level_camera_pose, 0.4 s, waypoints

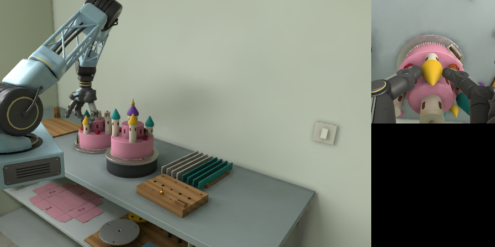R -495 486 1542, -2 100 2, -86 -3 51, 34, tips 0 -32 175, 30 109 168, 0 26 177, -30 109 168. Base. Camera 658, 2 29 96, 100 -6 0
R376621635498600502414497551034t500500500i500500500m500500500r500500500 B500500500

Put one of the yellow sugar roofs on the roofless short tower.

R376622636498600502414497551020t500506499i500496502m500490497r500496502
